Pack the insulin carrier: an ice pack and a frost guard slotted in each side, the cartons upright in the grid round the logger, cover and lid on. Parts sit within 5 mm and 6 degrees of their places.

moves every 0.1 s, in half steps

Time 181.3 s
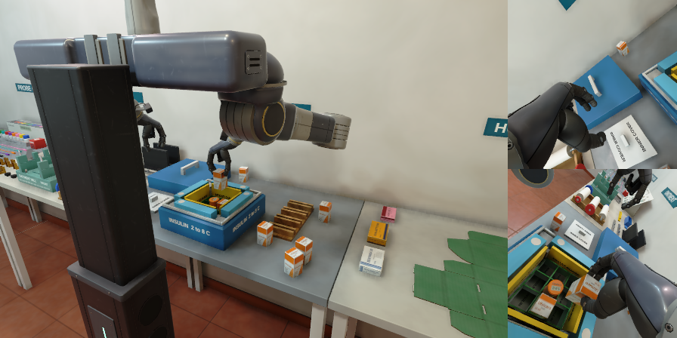C521 R469604501499600500413499549033t515522624i524571625m506571625r490543556l478542551e552550440 L402586527501600500454500411048t515485624i523422625m506422625r490460566l479461560e394599465

R510532500497500516500
R512544500497500520500
R510548500497500520500e496550473
R508542499496502513500
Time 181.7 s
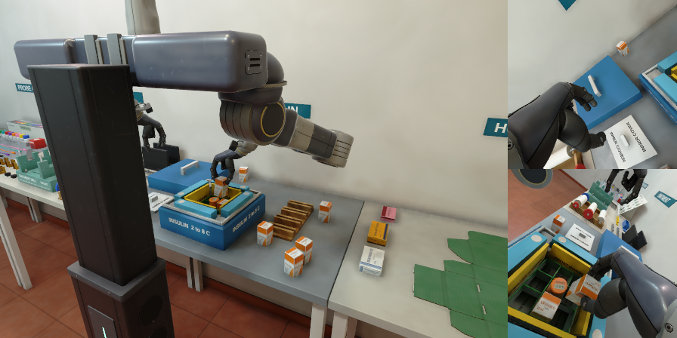C521 R470613502485599497414488549033t515522624i524571625m506571625r490543556l478542551e552561434 L402586527501600500454500411048t515485624i523422625m506422625r490460566l479461560e394599465

R504528499497500508500
R502516498500500502500
R506508499
R510504500
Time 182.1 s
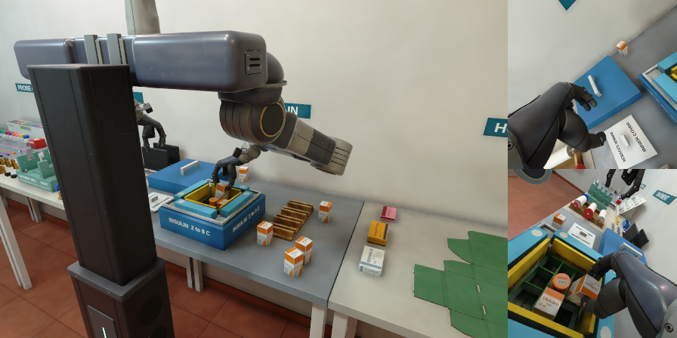C521 R471617502482598496414487550033t515522624i524571625m506571625r490543556l478542551e551564433 L402586527501600500454500411048t515485624i523422625m506422625r490460566l479461560e394599465

R506504499500500498500
R496504497503500492500
R483510493507500481500
R475518490509500471500
